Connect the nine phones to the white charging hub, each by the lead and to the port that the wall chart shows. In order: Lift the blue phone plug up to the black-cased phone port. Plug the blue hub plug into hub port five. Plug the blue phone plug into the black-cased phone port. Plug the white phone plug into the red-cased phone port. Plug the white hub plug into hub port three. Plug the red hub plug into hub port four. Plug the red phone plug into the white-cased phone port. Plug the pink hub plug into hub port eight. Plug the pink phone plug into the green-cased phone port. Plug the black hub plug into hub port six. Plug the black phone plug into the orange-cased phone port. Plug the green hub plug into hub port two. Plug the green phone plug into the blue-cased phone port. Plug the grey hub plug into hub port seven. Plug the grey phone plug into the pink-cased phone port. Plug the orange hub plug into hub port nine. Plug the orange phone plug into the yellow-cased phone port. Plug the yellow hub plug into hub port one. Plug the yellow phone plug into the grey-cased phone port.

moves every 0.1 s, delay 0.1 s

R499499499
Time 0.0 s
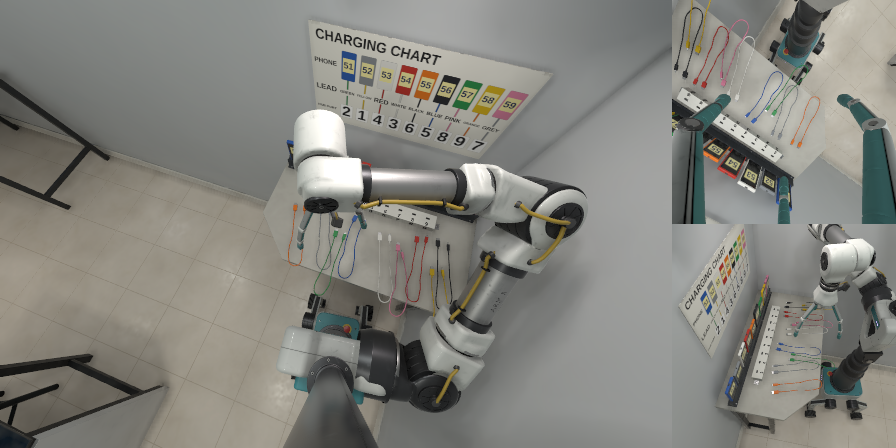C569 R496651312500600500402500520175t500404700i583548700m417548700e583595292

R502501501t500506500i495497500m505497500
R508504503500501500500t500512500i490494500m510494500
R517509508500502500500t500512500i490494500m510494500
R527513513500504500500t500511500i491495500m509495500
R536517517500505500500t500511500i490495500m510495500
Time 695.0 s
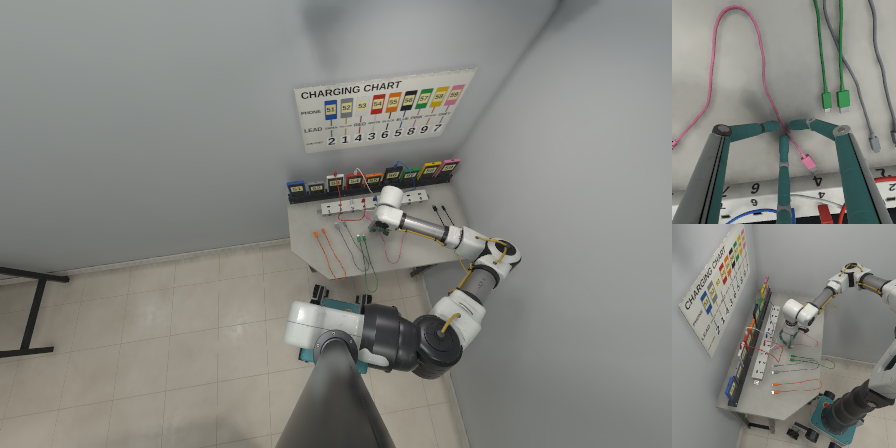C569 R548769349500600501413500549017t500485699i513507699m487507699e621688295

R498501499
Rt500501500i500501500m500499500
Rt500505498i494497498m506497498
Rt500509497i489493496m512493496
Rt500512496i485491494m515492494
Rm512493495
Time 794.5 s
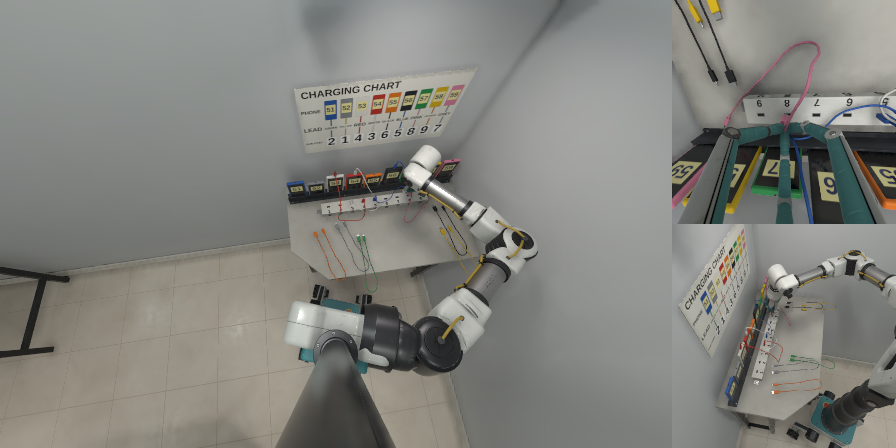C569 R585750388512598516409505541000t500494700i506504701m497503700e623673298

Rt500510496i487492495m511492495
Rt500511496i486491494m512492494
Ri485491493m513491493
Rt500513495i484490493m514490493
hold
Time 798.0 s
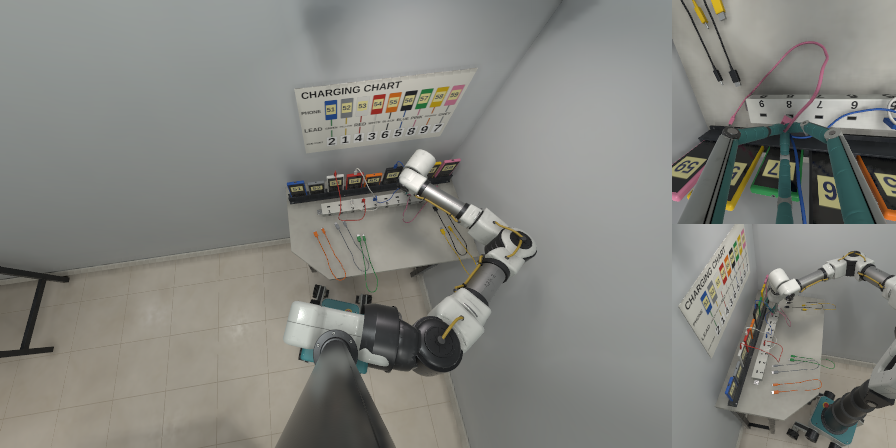C569 R586751388519596519409509541000t500495700i505503700m498503700e624674298

R499499499500499500500
R499499499500494500500
R499499498500489500500
R500499498500485499500t500516494i479488491m518488491
R500499498500483499500t500514495i482489492m516489492
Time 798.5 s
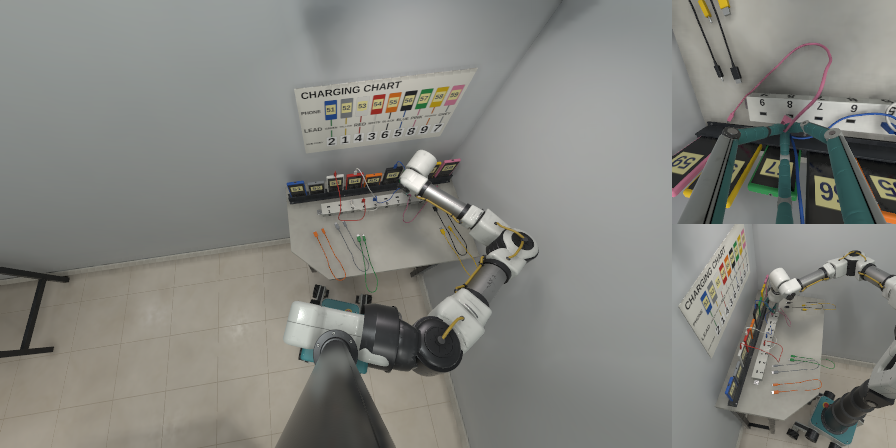C569 R586750388517596520406509534000t500495700i505503700m498503700e624674297

R500499499500482500500t500511496i485491494m512491494
R499499499500482500500
R499499499500483500500
R499499498500484500500e506495494
R499499499500489500500
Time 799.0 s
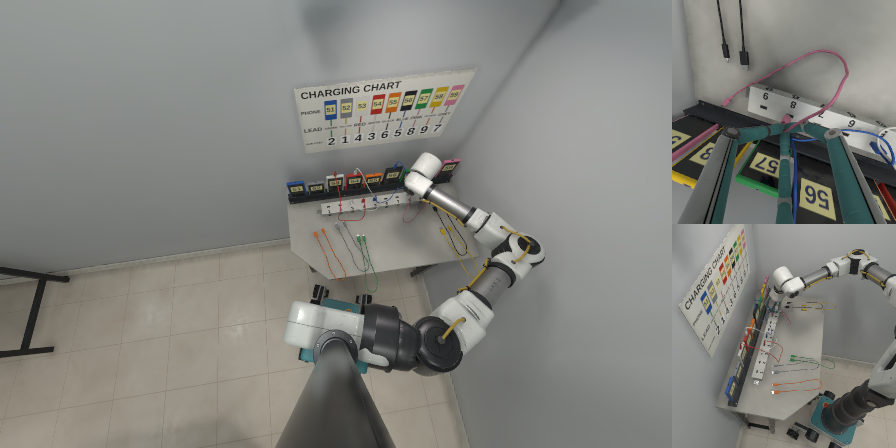C569 R585750388512596524401510509000t500495700i506503701m498503700e627673294

R500499499500494500500
hold
hold
hold
R498498499
R499498499500499500500
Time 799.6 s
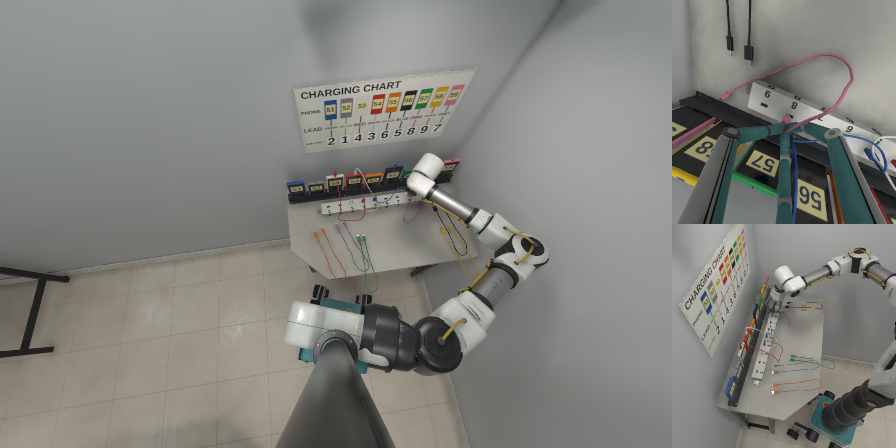C569 R585750388510596525400510501000t500495700i506503701m498503700e628672293

R499498499500492500500
R500498499500485500500
R500498499500479500500
R500498499500477500500
R500498499501477500500
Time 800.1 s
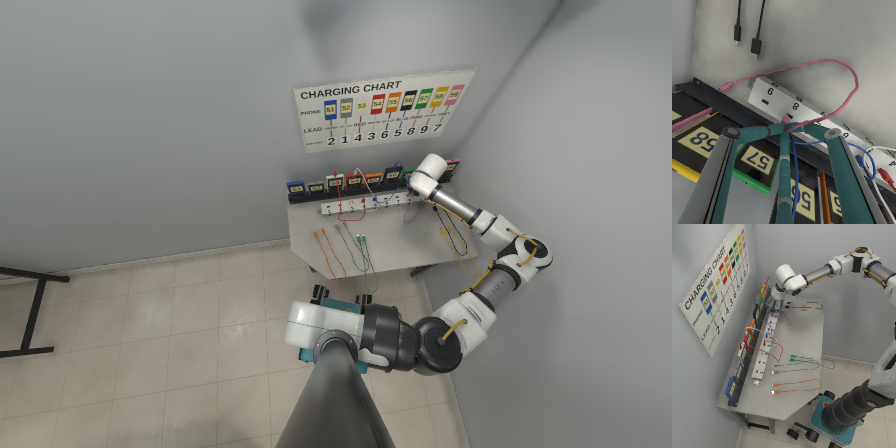C569 R585750388504597526402510480000t500495700i506503701m498503700e630671291

R500498499501477500500
R500498499501477500500
R500498499500478500500
R500499500500485500500
R499499500500492500500
